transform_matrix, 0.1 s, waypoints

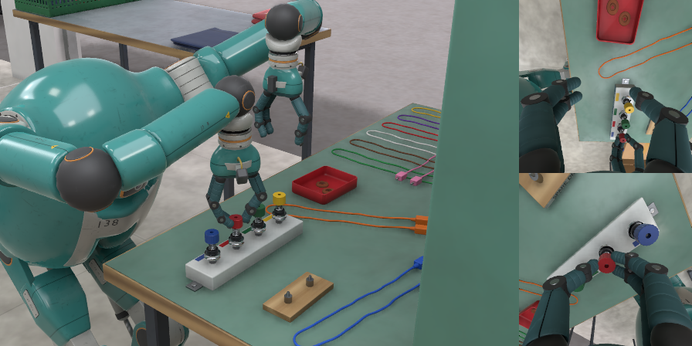R 436 32 98, 0 1 -100, -57 -82 -1, 16, tips 0 -17 145, 12 16 146, -12 16 146. L 358 258 175, 1 0 -100, 100 2 1, 69, tips 0 44 145, 12 -43 147, -12 -42 147. Base. Camera 1192 -771 704, -60 68 -42, 75 66 0
right matrix: 0.819 -0.574 0.005 0.436 -0.574 -0.819 0.007 0.032 0.000 -0.008 -1.000 0.098; gripper: 0.016; thumb: 0.000 -0.017 0.145; index: 0.012 0.016 0.146; middle: -0.012 0.016 0.146
left matrix: -0.017 1.000 0.006 0.358 1.000 0.017 0.000 0.258 0.000 0.006 -1.000 0.175; gripper: 0.069; thumb: 0.000 0.044 0.145; index: 0.012 -0.043 0.147; middle: -0.012 -0.042 0.147
base: 0.000 0.000 0.000

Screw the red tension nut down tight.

right matrix: 0.072 -0.997 0.007 0.437 -0.997 -0.072 0.010 0.030 -0.009 -0.008 -1.000 0.098; gripper: 0.002; thumb: 0.000 -0.007 0.142; index: 0.012 0.009 0.144; middle: -0.012 0.009 0.144
left matrix: -0.017 1.000 0.005 0.357 1.000 0.017 0.000 0.258 0.000 0.005 -1.000 0.175; thumb: 0.000 0.044 0.146; middle: -0.012 -0.043 0.147
